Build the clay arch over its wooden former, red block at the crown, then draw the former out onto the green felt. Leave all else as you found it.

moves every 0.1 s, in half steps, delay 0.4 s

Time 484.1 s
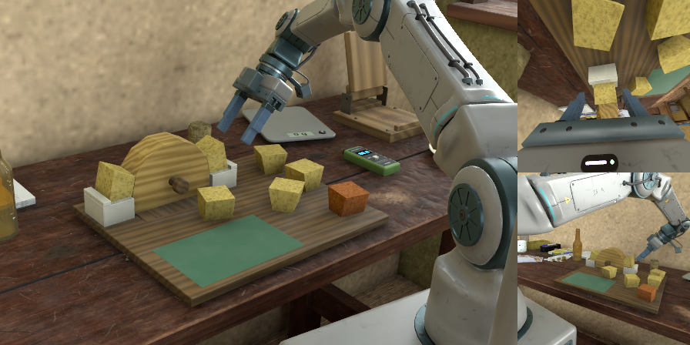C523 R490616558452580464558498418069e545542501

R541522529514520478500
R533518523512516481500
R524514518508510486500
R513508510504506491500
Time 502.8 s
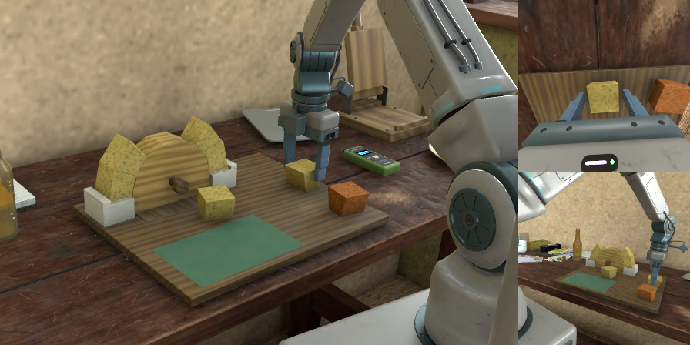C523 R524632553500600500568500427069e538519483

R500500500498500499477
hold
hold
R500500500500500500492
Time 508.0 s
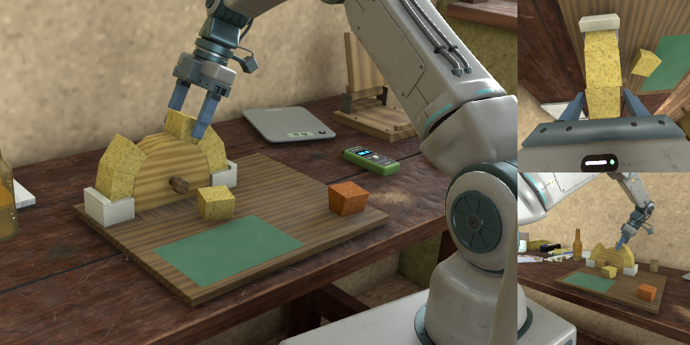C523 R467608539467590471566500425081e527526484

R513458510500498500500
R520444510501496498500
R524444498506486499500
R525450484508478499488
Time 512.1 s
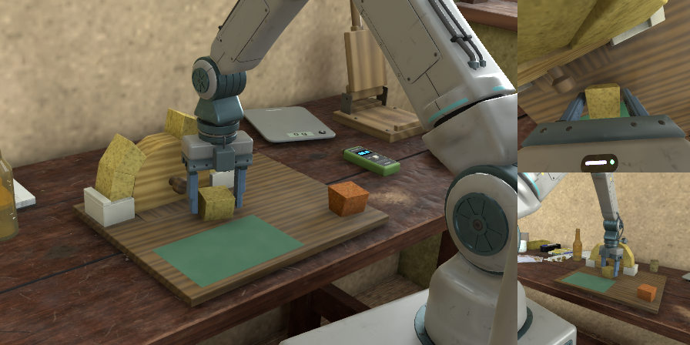C523 R484635519500600500593500536069e526514472

R500500500500500500492
R500500500
hold
hold
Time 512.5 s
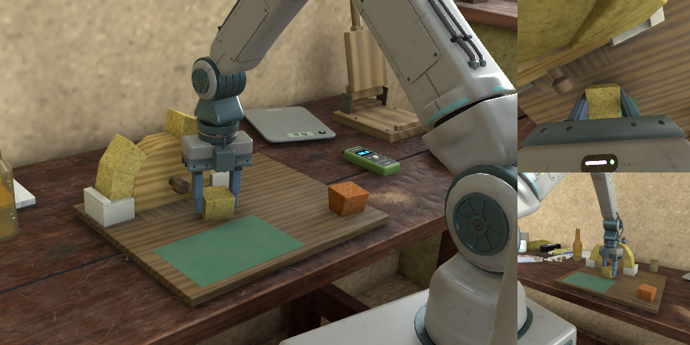C523 R484635519500600501593499536051e526514471

R500488500
R500474500
R500454500500502500500
R500438500501504498500
R499428502504512498500
R498430503508520499500
R495434504511528498500
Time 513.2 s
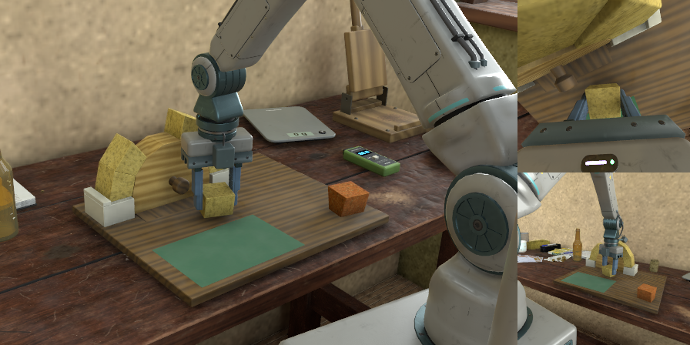C523 R484632519500600501593499536051e526513470

R494436505512534497500
R491436506514536495500
R488438506515536497500
R482442507515536497500
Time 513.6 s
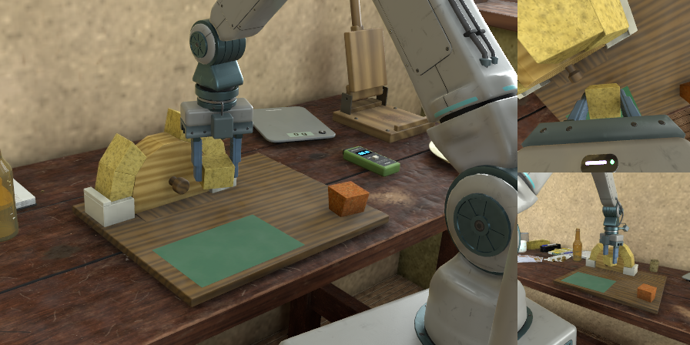C523 R484618519501600504596498528051e529506464

R477444507514536495500
R470452510512536497500
R463460509514536498500
R457470510515536497500
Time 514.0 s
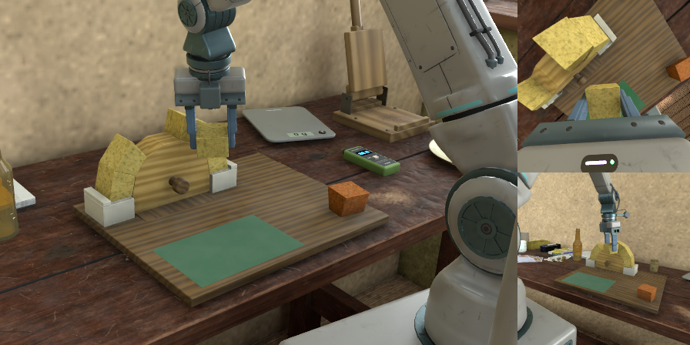C523 R482605520506599513600494502051e528502455

R452480511514536495500
R449496514514536495500
R448508513514536498500
R449520511514534498500
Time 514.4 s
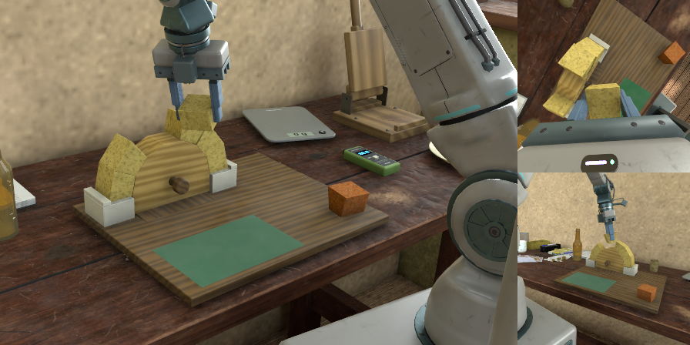C523 R475594522513597521596493474051e522502450

R452526511515534497500
R457530510514532495500
R462530507511530498500
R475522506508522499500
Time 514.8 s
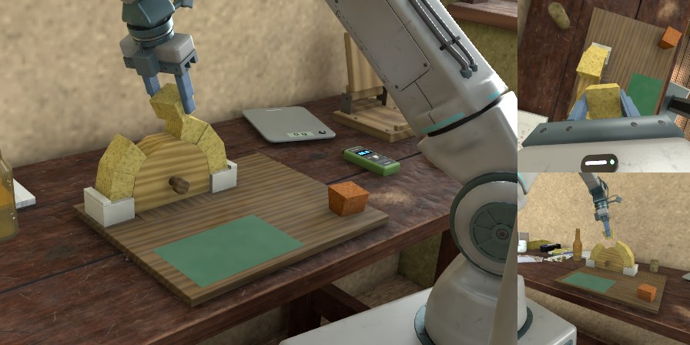C523 R464592525522594526585494448051e511510450

R485514503506512499500
R494504501503506500500
hold
R500498500
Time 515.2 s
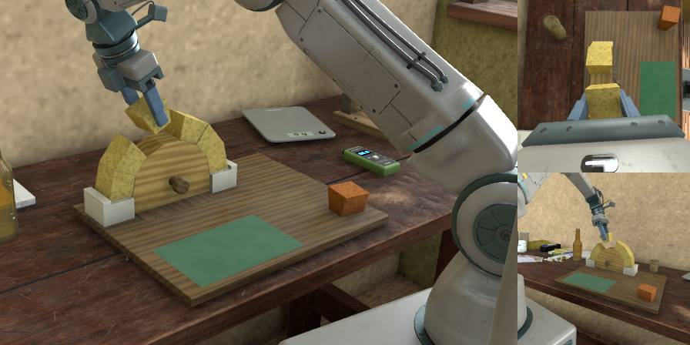C523 R455598527531591528570498429051e499523452

R500500500
hold
R500504500
R500508500
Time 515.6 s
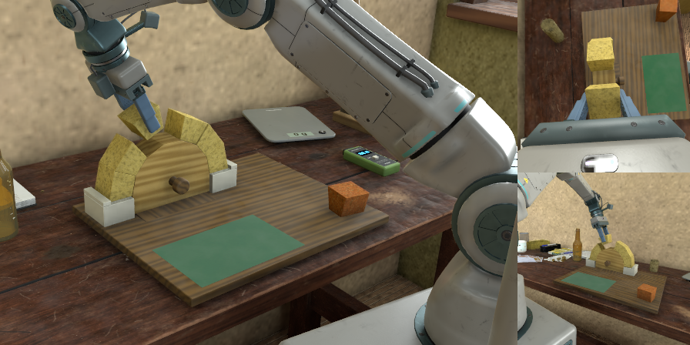C523 R453600527534590529565500424051e496527452

R498518499
R498524499
R497524498500498500500
R498520499
R498512499
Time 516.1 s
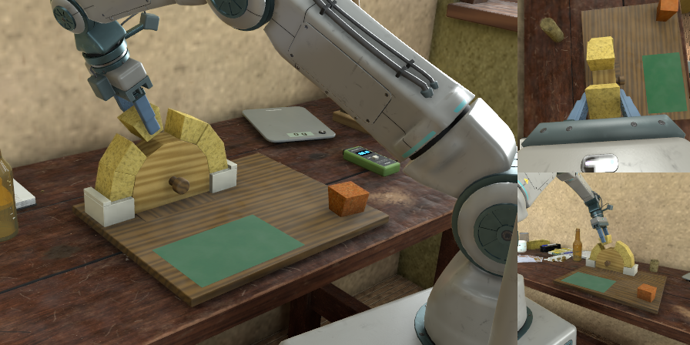C523 R453601527534590529565500424051e496528452

R500506500
hold
R501500498
hold
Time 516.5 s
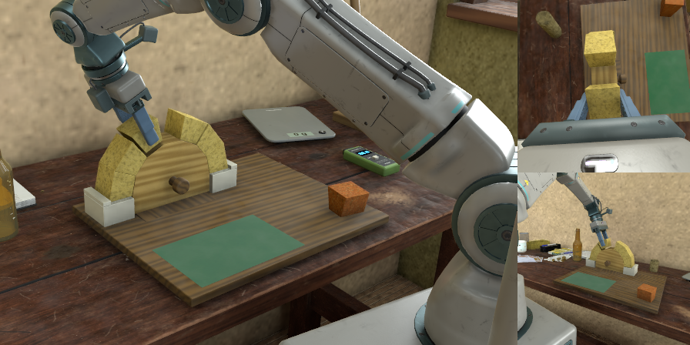C523 R452606527533590529566500425051e495529453

hold
R500500500500500500530
hold
hold
hold
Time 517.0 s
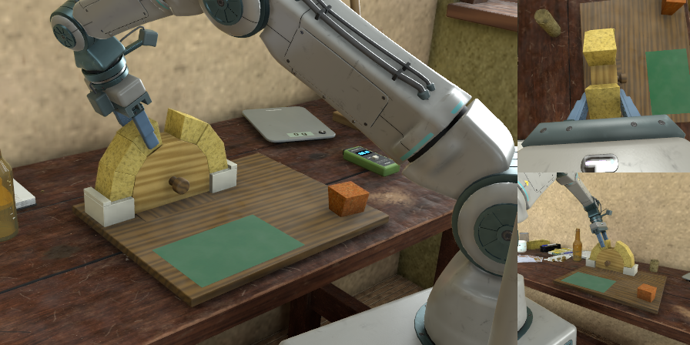C523 R452607527533590529566500425051e495530452

R500498500
R497488498
R493476492
R490460487500498500500
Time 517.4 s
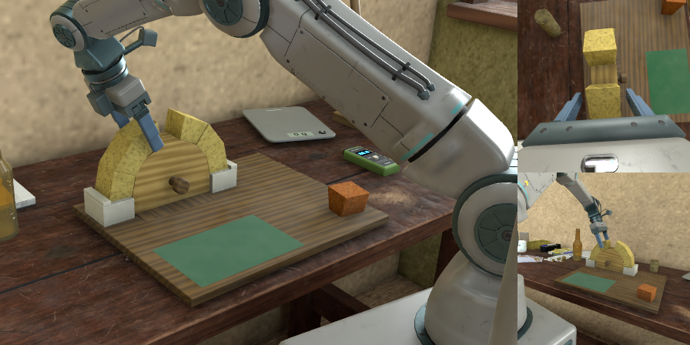C523 R452607526533590529566500425081e495530452

R492448484497494500500
R517450488494484501500
R546458495492476501500
R568466499489470502500
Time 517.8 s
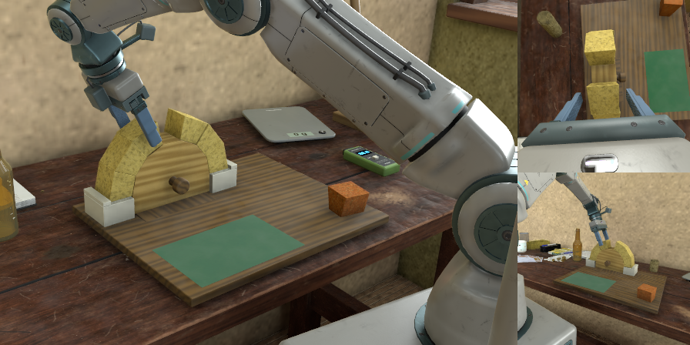C523 R451604525533590529566500425081e495529452

R580476501486466502488
R588490504486464502500
R591502506488464503500
R592512505486464502500
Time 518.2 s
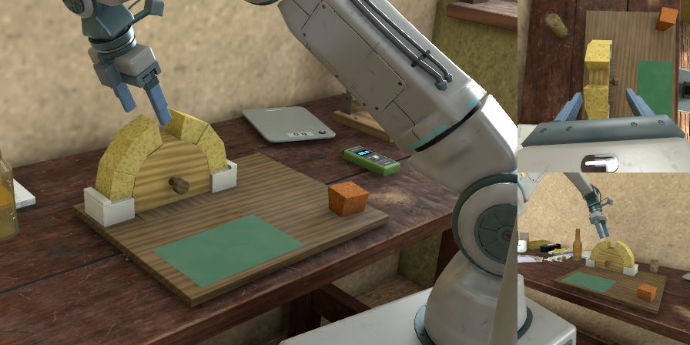C523 R457594523529591529576497435081e501520449

R594518506486464502500
R594524506486464502500
R594528506486464502500
R592530507488464503500
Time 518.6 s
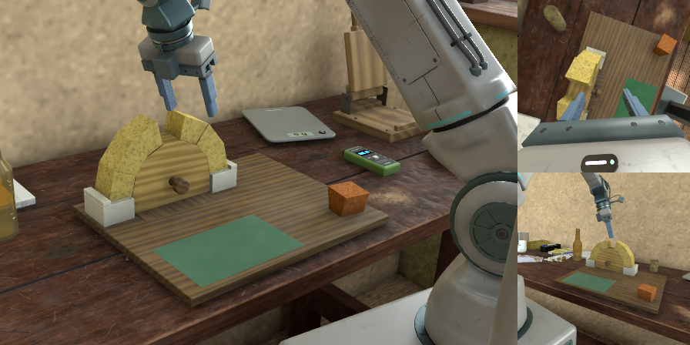C523 R476593524519594526590493458069e516505448

R591532506488464503500
R591536506487464500500
R589538505487464500500
R589542505486464502500
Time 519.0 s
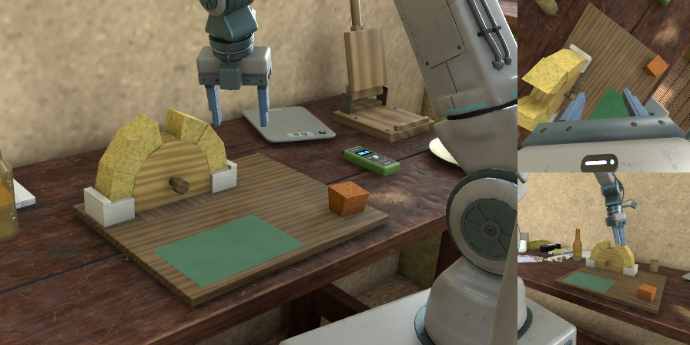C523 R496598525511597521598492485069e531498450

R589544505486464502500
R584550506486462502500
R579554505486464502500
R572550504489468502500
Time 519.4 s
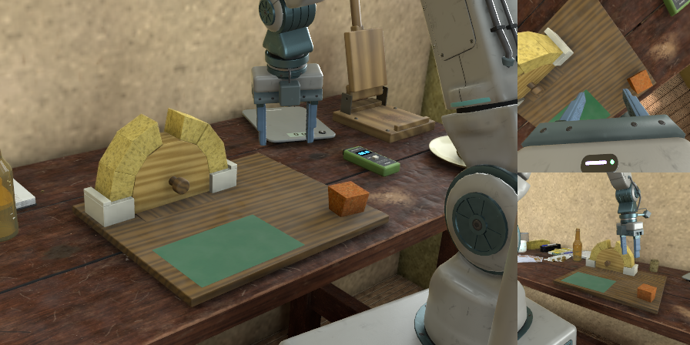C523 R513605526506599515599492509069e541496454

R560544503492472501500
R542532501494478501500
R524520501494486501500
R512508501
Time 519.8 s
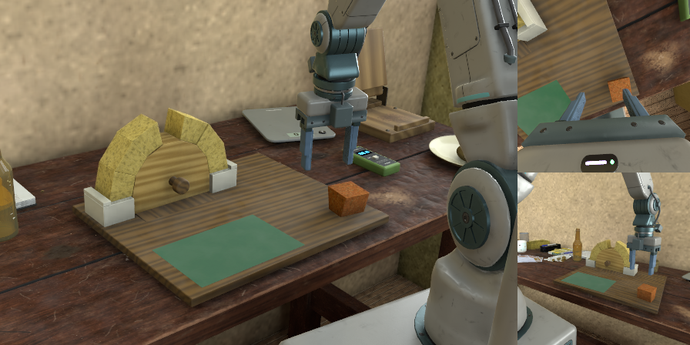C523 R533617528501600504592497539069e551498463

R503502500
hold
hold
R503512500
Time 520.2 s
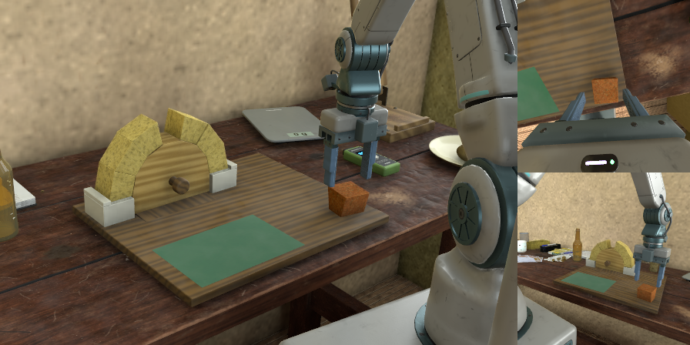C523 R541623528500600499586500551069e556501469

R504524501500502500500
R504536501
R502540501
R500536500
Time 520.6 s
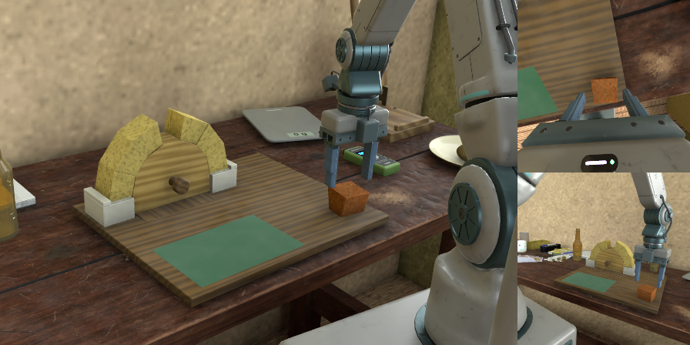C523 R541624528500600500586500551069e556501469

R500528500
R500518500e502510511
R500508500e504504505
R500502500e502502501
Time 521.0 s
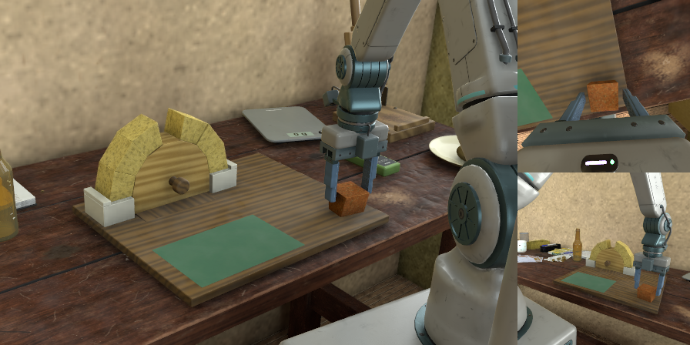C523 R542631528500600499586500550069e556504473

hold
R500500500500500500477
hold
hold
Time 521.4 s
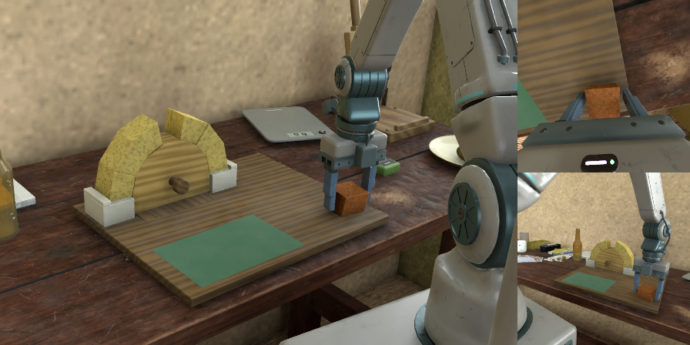C523 R542635528500600499586500550069e556506476

R500500500501500498492
hold
hold
R500490500
R500476500
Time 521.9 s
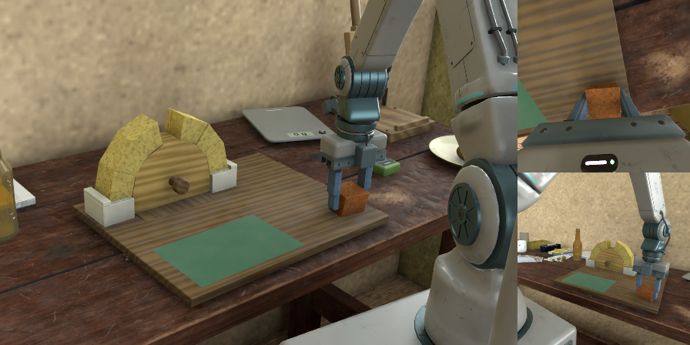C523 R542635528500600499586500550051e555506476

R498456499500502500500
R493438500500504500500
R477432500500512500500
R460436503500520500500
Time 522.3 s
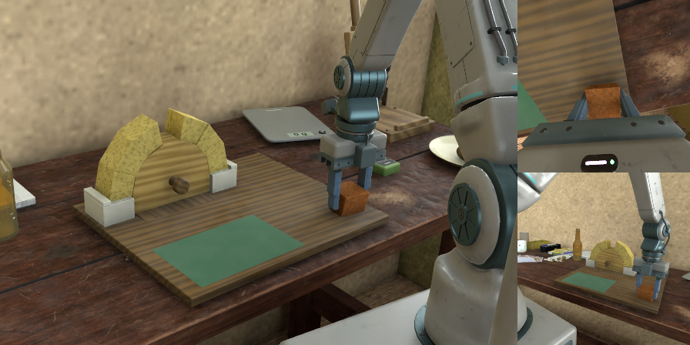C523 R542635528501600500586499550051e555506475

R444442505500530500500
R434446505500536500500
R426448504500536500500
R426450504500536500500
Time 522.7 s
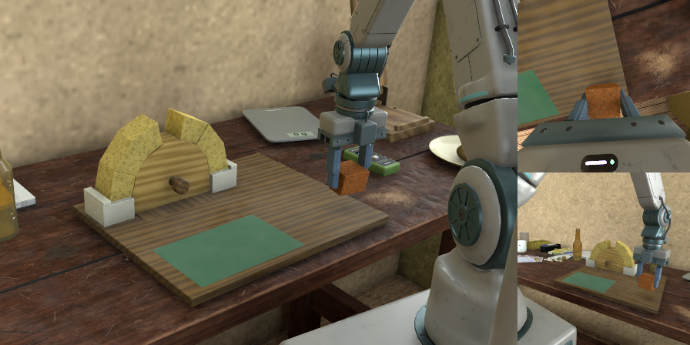C523 R540623528501600500589499546051e555501468

R424454505499538502500
R424456505499538502500
R424458505500538500500
R421460505502538501500
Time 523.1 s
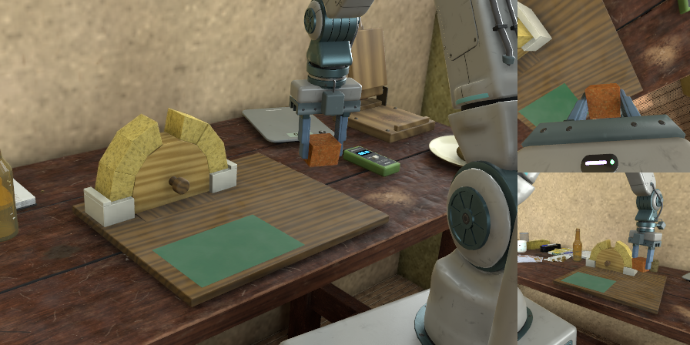C523 R528612529501600500596499527051e549499463

R419462504502538501500
R419464504500536500500
R418466505500536500500
R418468505500538500500
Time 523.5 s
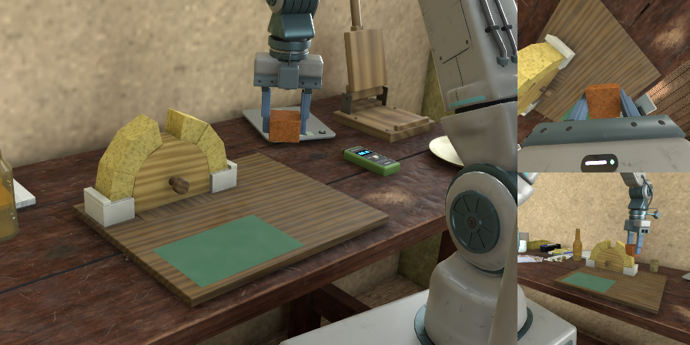C523 R510601530501600499600499495051e542499461

R418474505500538500500
R418482505500538500500
R419494504500538500500
R422504503502536501500
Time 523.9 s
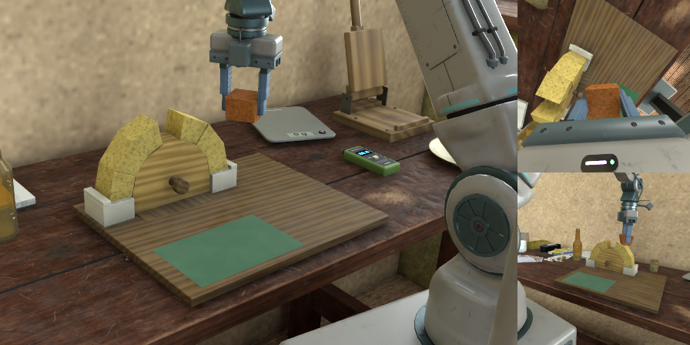C523 R494594531501600500596499471051e534502461

R431512505502534501500
R441516505500530500500
R458512503500520500500
R476506502502512501500
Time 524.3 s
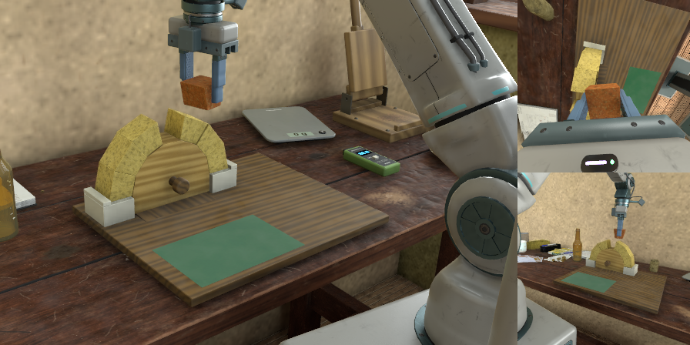C523 R474590532501600499582499442051e523509463

R490500500
hold
hold
hold
